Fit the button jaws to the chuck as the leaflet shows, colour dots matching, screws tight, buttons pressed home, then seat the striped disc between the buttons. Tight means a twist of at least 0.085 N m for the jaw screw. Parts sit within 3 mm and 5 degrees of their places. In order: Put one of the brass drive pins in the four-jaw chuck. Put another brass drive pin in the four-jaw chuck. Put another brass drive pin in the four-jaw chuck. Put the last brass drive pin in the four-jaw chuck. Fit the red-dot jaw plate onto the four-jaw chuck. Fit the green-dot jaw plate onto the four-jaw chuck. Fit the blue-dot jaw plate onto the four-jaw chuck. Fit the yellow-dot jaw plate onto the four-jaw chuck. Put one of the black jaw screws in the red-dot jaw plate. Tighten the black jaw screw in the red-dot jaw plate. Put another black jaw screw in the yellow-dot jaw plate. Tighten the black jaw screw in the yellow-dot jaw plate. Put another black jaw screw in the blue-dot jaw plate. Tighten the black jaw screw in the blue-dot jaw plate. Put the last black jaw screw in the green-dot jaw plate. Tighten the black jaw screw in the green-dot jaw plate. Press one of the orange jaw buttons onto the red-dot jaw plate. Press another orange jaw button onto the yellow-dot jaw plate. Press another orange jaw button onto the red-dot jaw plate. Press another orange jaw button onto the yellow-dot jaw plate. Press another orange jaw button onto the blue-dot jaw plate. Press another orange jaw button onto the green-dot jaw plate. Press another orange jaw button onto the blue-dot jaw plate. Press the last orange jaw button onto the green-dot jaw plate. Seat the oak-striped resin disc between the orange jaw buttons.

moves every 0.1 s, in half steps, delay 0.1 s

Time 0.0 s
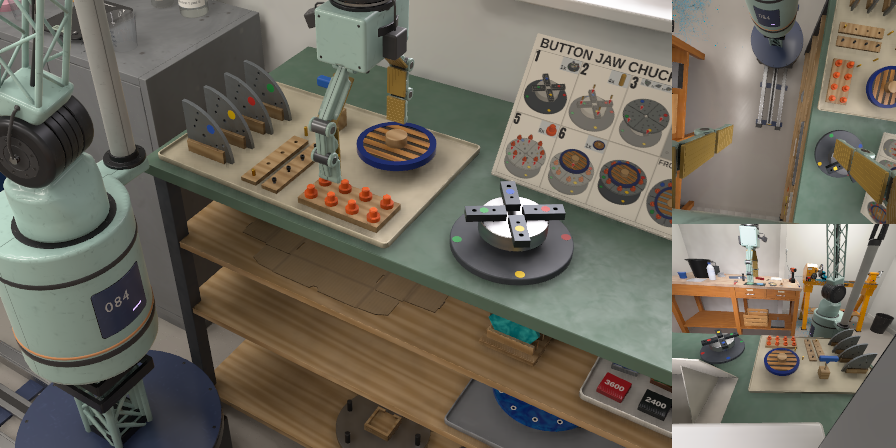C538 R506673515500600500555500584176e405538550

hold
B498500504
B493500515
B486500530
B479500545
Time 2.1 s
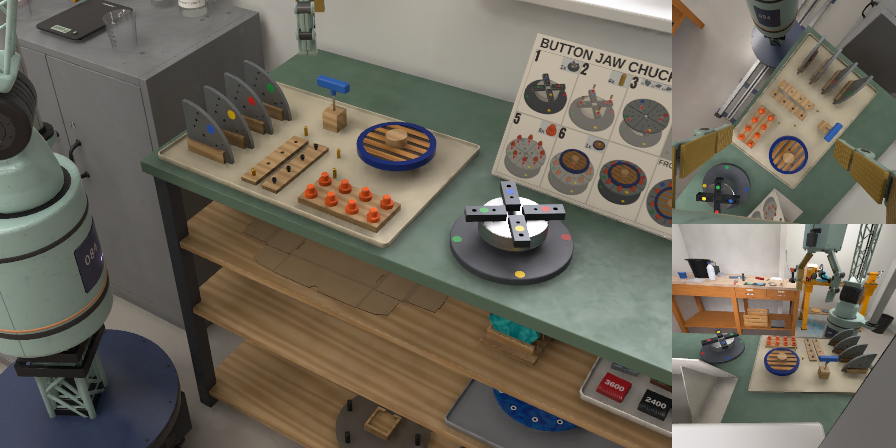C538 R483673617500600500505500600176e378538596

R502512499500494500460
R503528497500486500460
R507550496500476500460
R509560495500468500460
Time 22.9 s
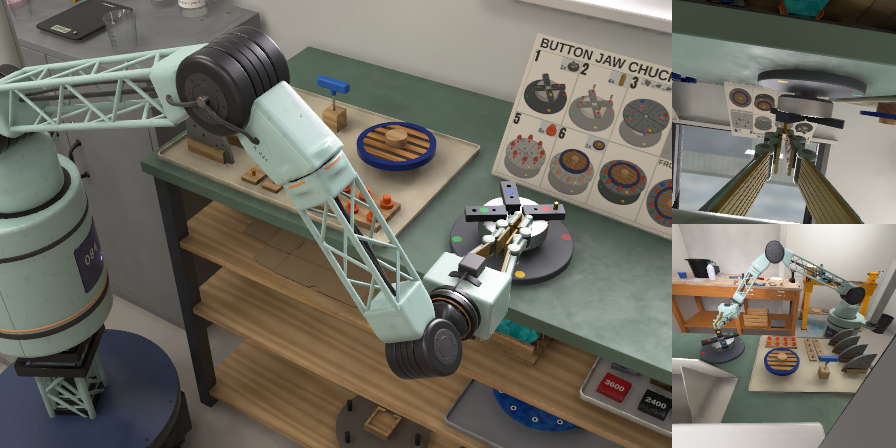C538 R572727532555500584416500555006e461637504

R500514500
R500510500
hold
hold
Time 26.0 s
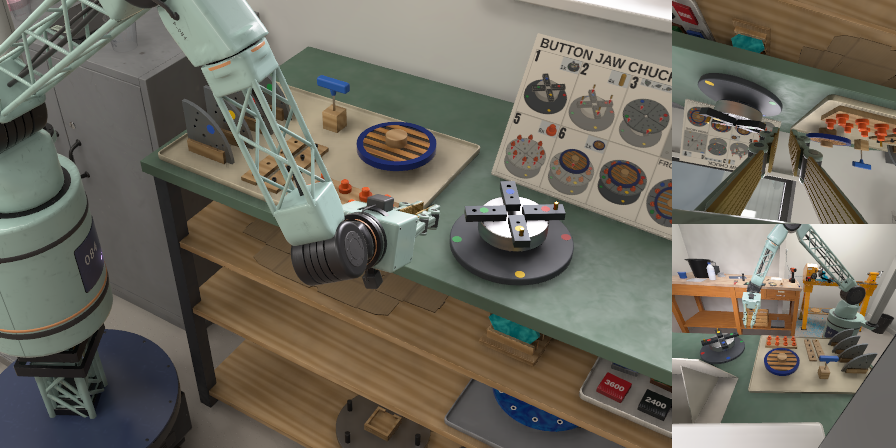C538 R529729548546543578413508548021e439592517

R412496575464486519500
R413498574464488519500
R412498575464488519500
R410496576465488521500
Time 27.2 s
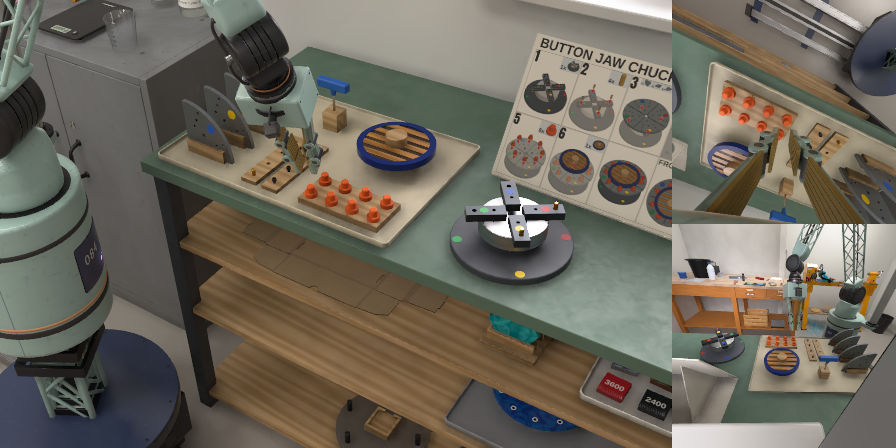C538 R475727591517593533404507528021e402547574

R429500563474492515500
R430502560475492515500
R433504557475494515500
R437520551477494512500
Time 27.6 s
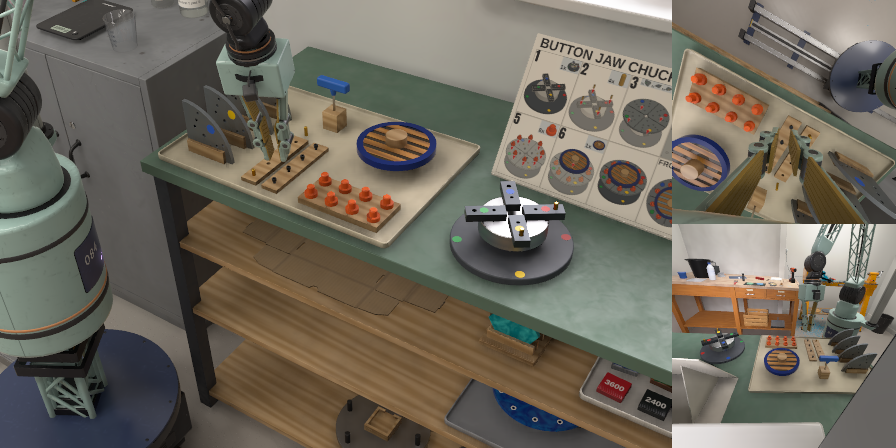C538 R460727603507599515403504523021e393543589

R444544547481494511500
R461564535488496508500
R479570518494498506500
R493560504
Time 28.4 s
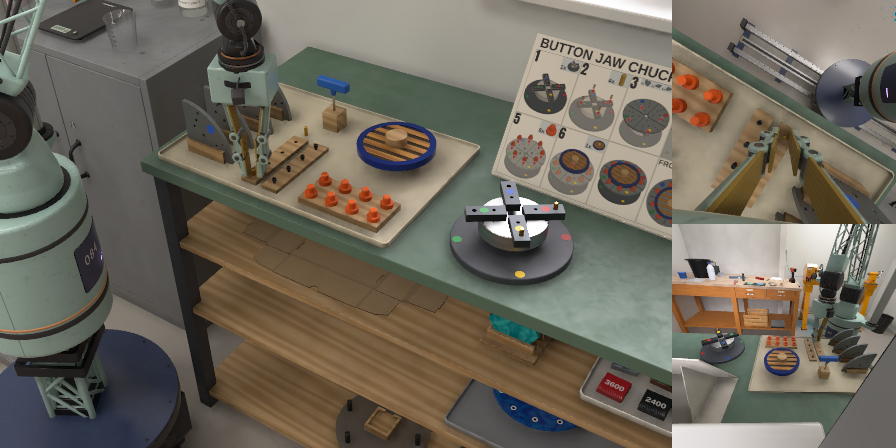C538 R448745613499600499402500519021e407550604

hold
hold
hold
hold
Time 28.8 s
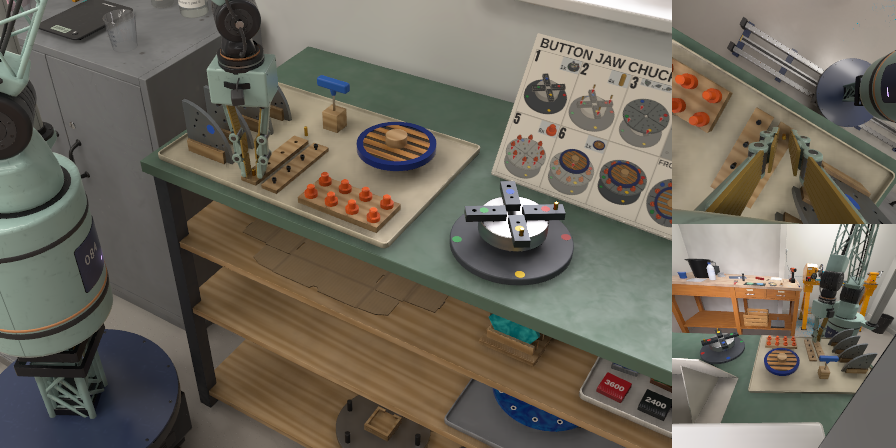C538 R448745613500600500402500519021e407550604

R500498500
hold
hold
hold
R500500500500500500479
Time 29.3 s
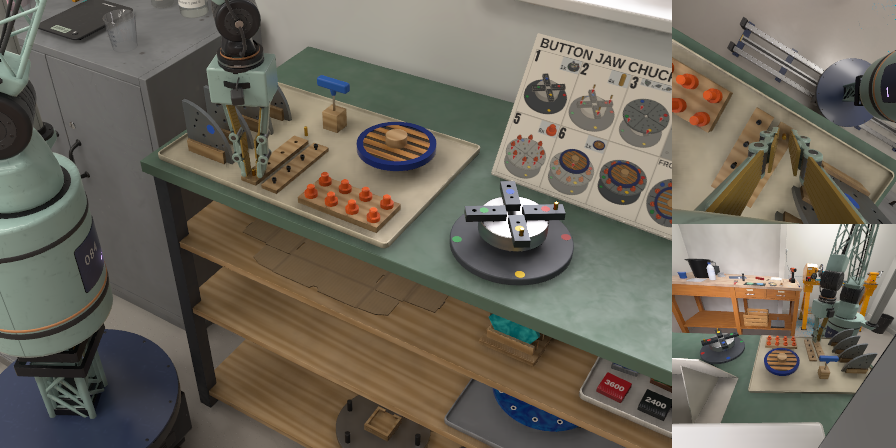C538 R448745613500600500402500519021e407550604

hold
hold
hold
hold
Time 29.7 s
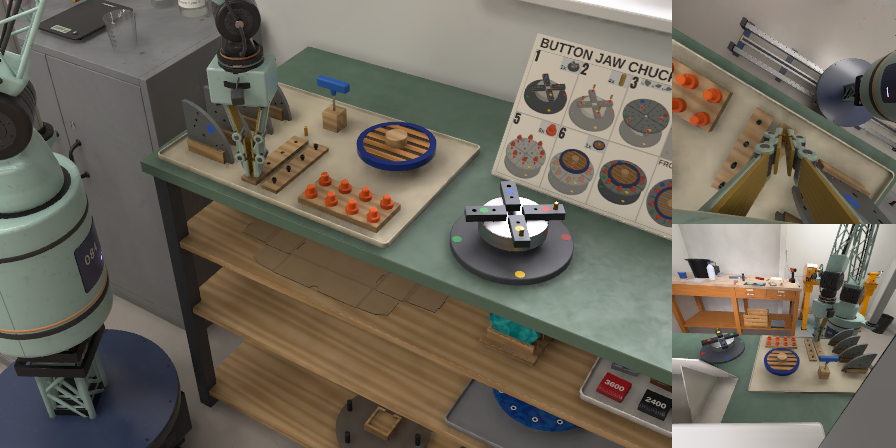C538 R448745613500600500402500519007e407550604

hold
R500494500
R500478500
R506458498
R521442493
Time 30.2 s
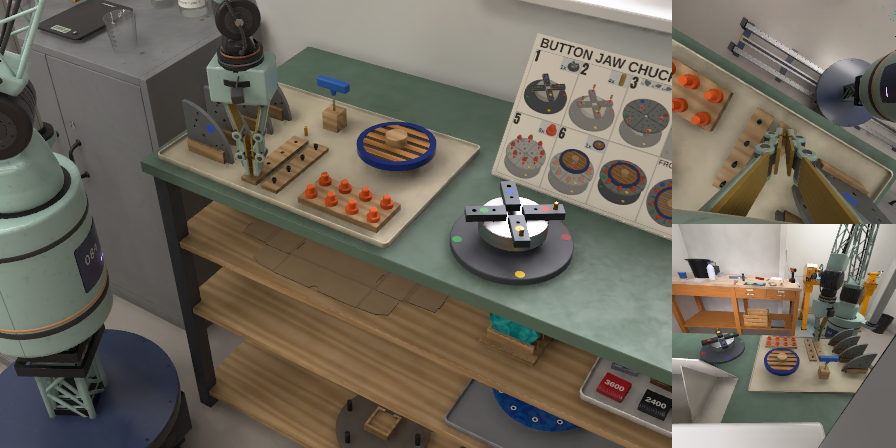C538 R448743613500600500402500519006e405549604

R543442485
R572454477
R595474469
R607484465
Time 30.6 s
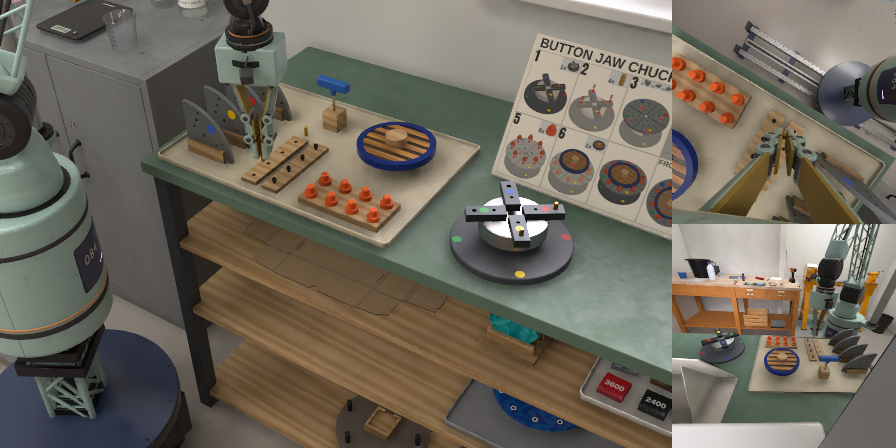C538 R456732611500600500402500519006e398545599

R610486462
R610486462
R608486463
R608486463
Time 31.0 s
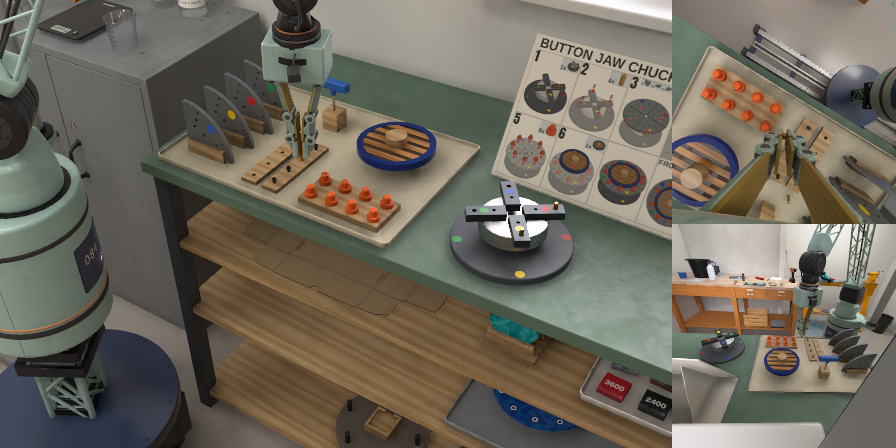C538 R478728604498600501402498519006e408550596

R608484463
R610486462
R608486465
R608486465
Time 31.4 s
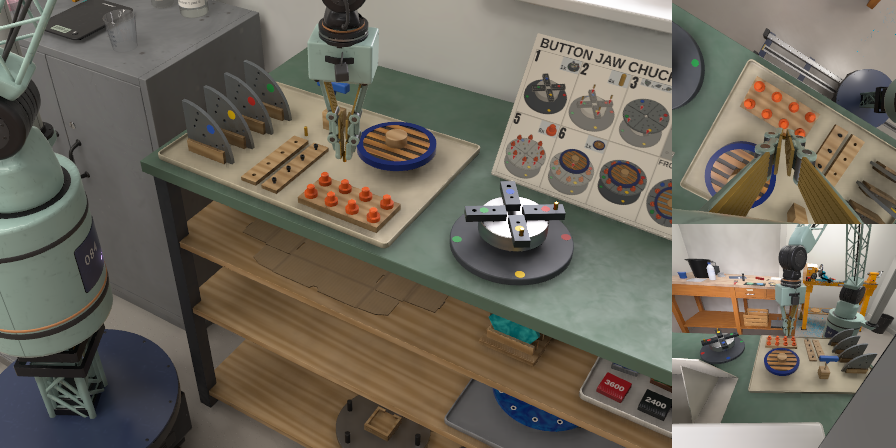C538 R499725597498600501402498519006e419555592

R608486463
R608486463
R610486462
R608486463
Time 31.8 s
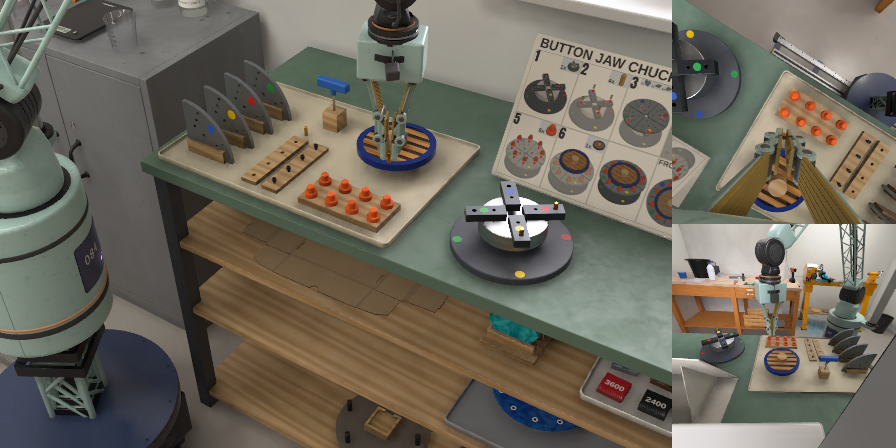C538 R521721590498600500402498519006e430563589

R608488465
R608488465
R608486465
R608486463
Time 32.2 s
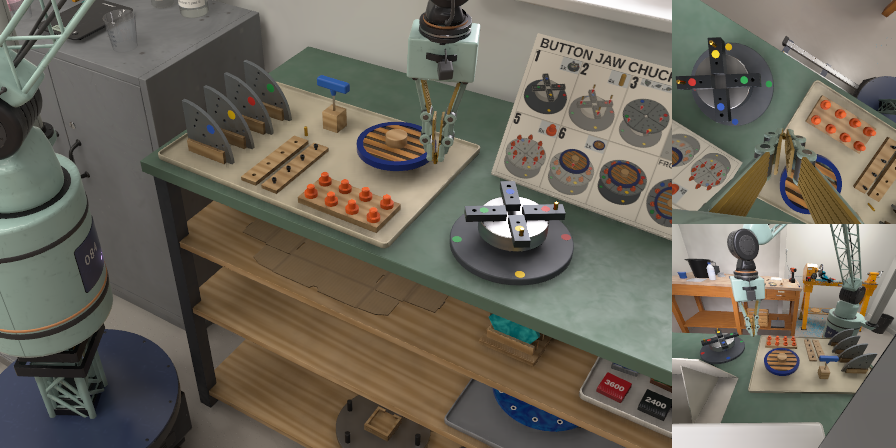C538 R543718583498600500402498519006e443574585

R607488465
R601494467
R589504469
R566526477
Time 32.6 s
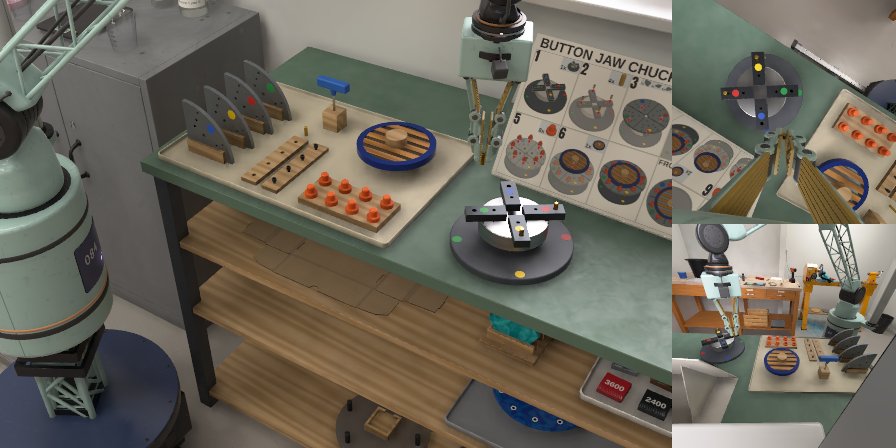C538 R564714576498600500402498519006e456587582

R543544485
R521544495
R508532497
R500518500
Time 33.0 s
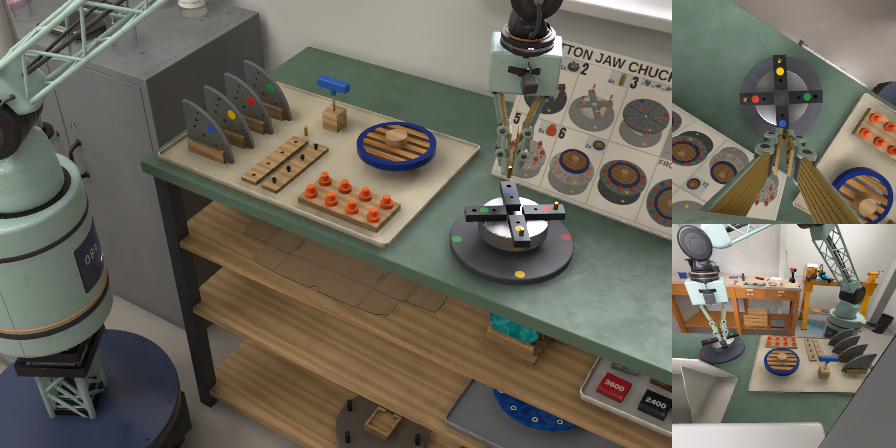C538 R574721573498600500402498519006e464597580

hold
hold
hold
R500510500
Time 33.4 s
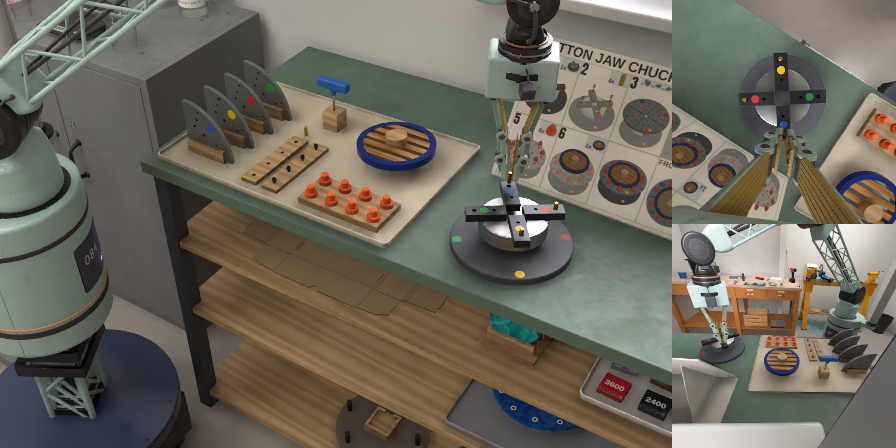C538 R574723573500600500402500519006e464597580

R500520500
R500524500
R500518500
R500508500
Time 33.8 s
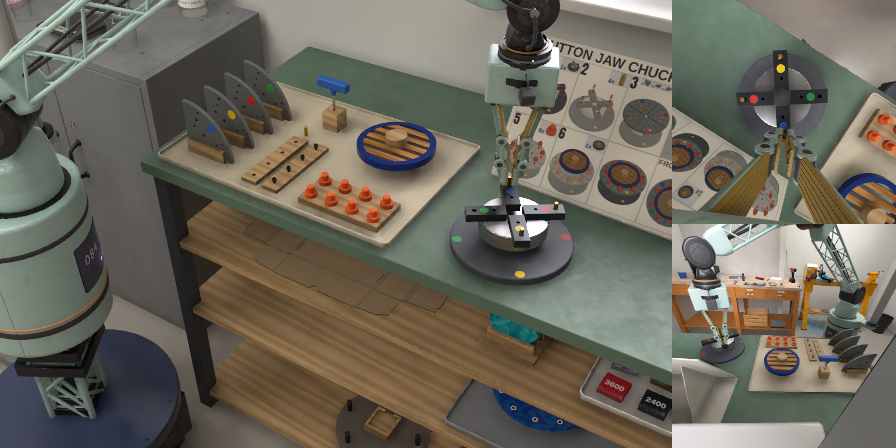C538 R574726573499600500402499519006e465598580

hold
hold
R500500500500500500514
hold
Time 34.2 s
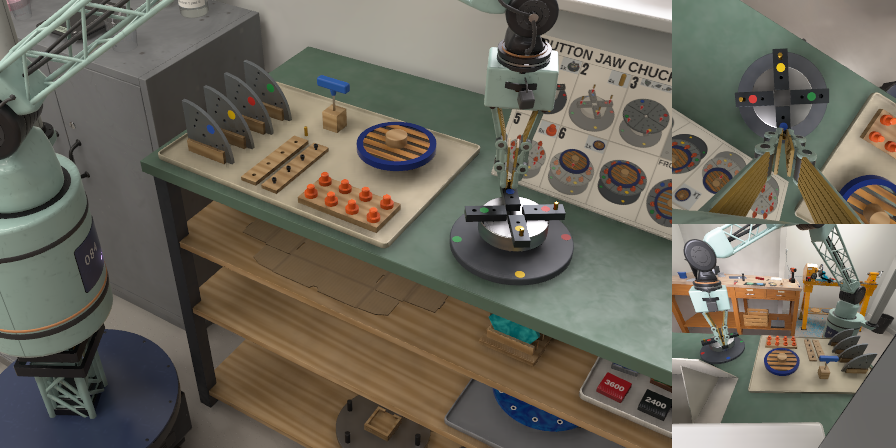C538 R574727573500600500402500519006e465598580

hold
hold
hold
hold
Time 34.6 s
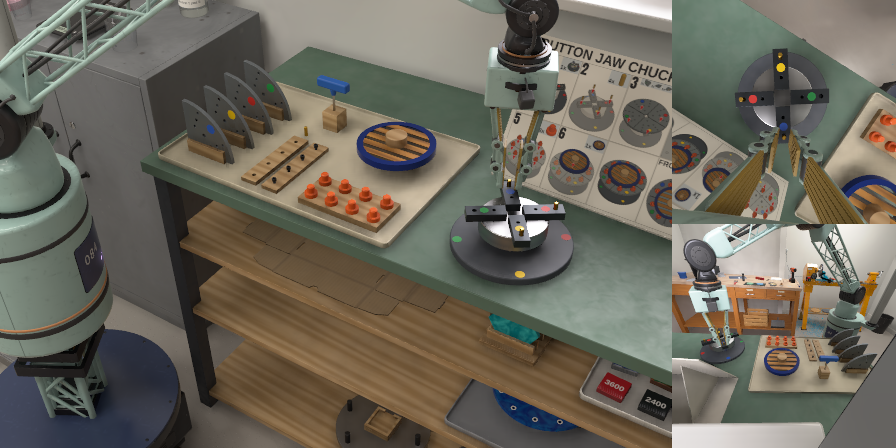C538 R574727573500600500402500519020e465599580

R500490500
R499470503
R490450508
R477444520
R455460537
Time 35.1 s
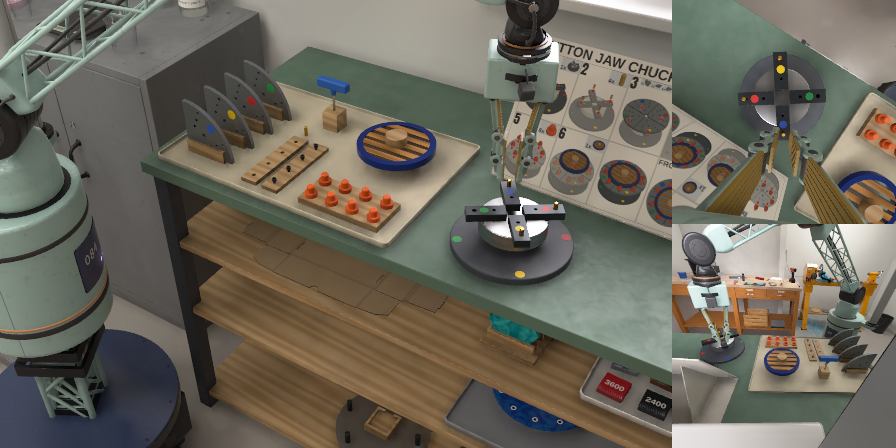C538 R574722573500600500402500519020e463596580

R433484557
R418504569
R412510575
R410510576
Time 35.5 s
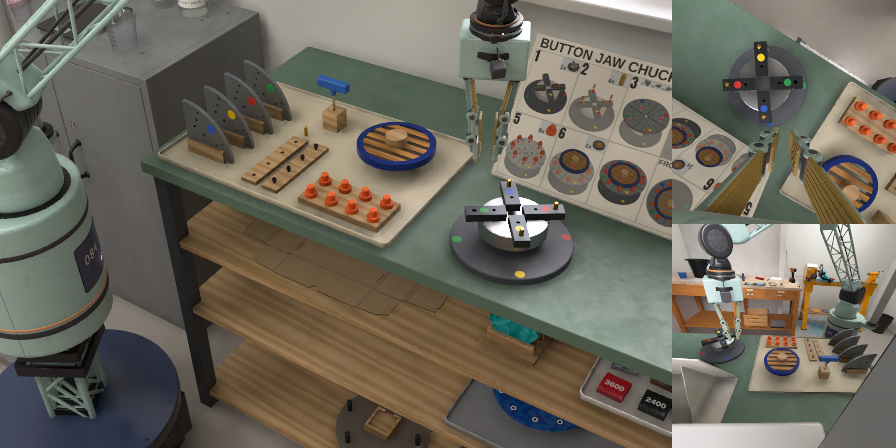C538 R561718584501600500402501519020e453584586

R407512574
R409514574
R412512575
R412512575
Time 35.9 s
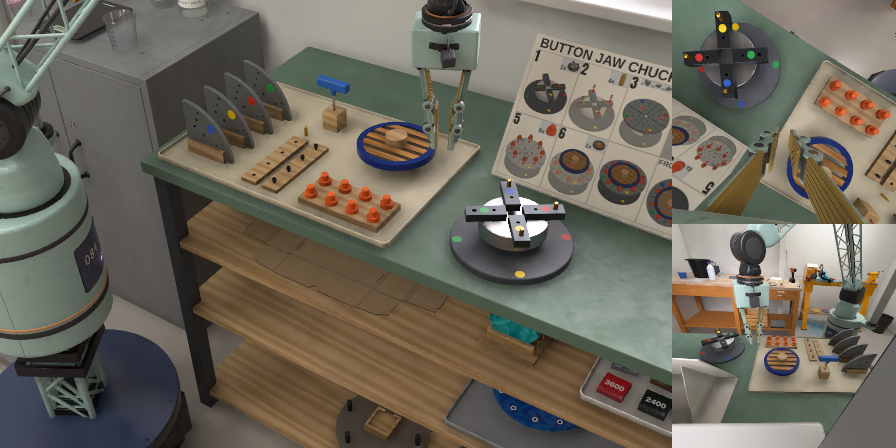C538 R542720599502600499402502519020e442572594

R410512576
R410514576
R410514576
R410514576
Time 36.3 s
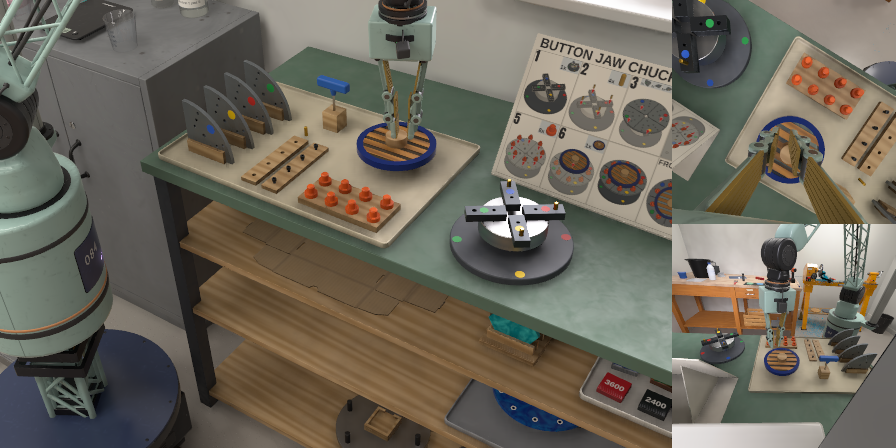C538 R524723614502600499402502519020e431565602

R412512575
R410512576
R412512575
R410514576
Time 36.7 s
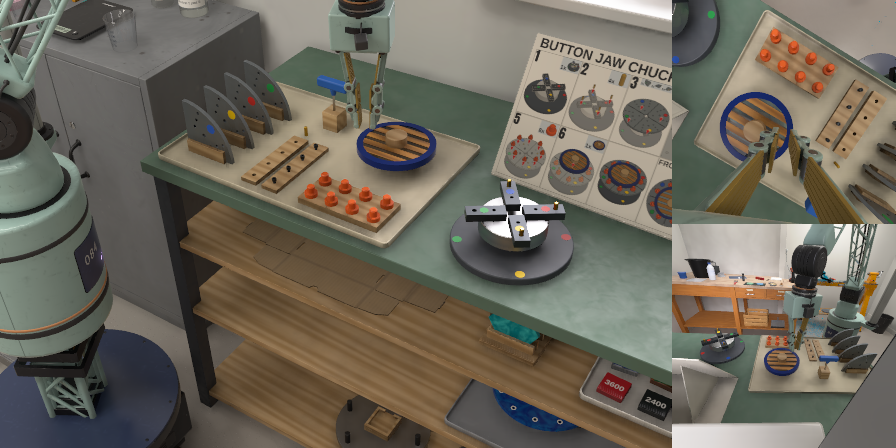C538 R505726629501600499402502519020e422559610

R412514575
R410514576
R413516574
R427528563
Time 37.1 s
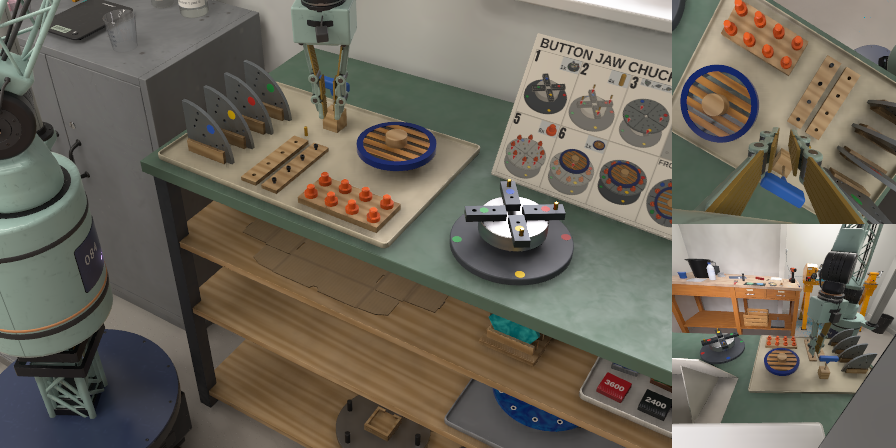C538 R486729644502600499402502519020e413555618

R446542546
R469550528504500505500
R487546513
R498530505
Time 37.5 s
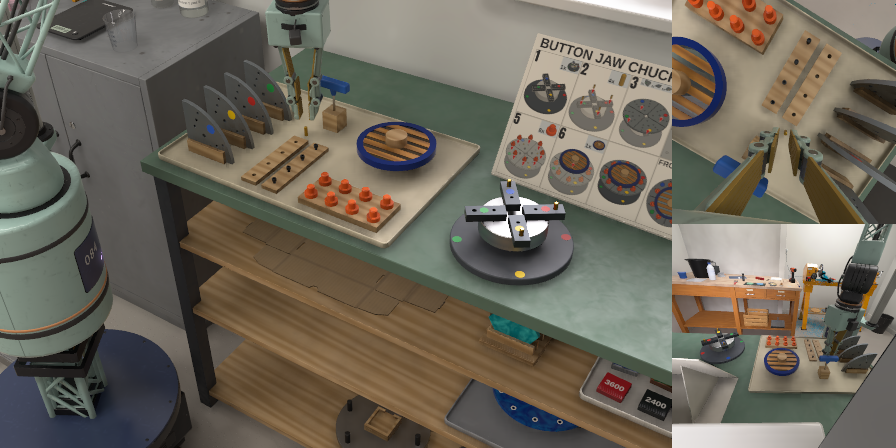C538 R474736654501600499402501519020e411556625

hold
hold
hold
hold
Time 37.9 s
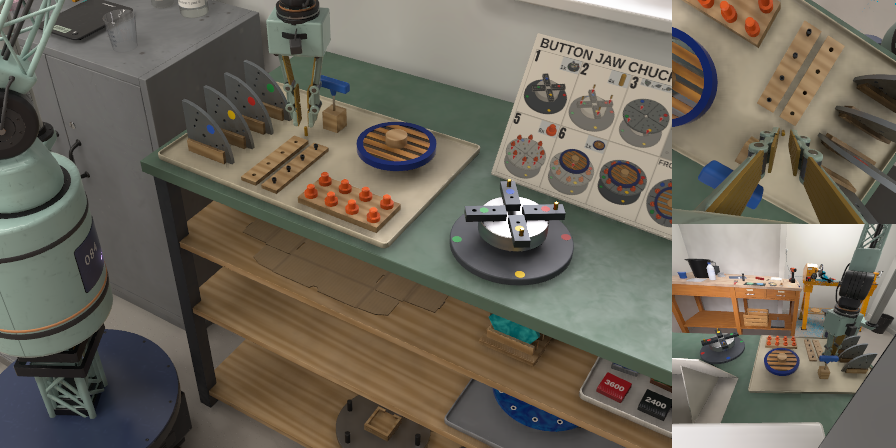C538 R474740654499600500402500519020e414558626

R500504500
R502508499
R501512497
R501512497
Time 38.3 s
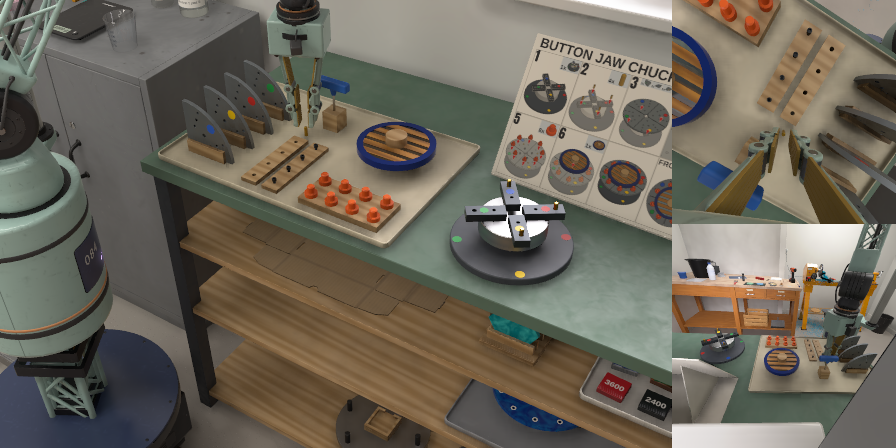C538 R474741654499600500402499519020e415558626

R499512498
R500512500
R500512500
R500512500
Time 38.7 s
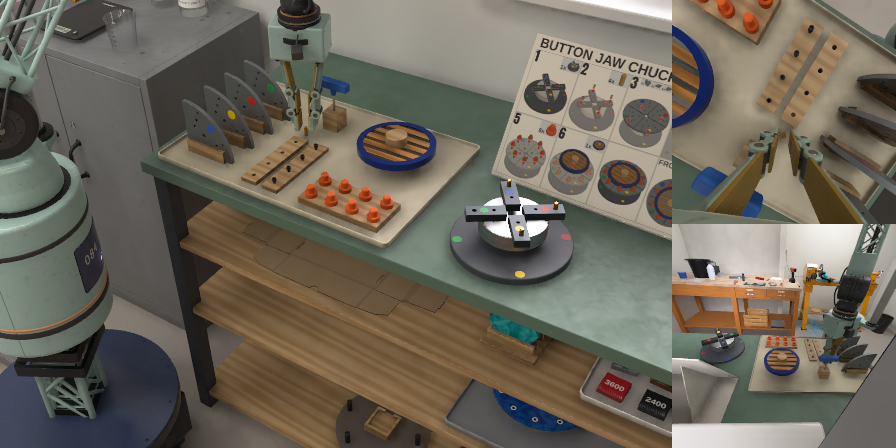C538 R474743654499600500402499519020e417560627

hold
R500502500
hold
hold
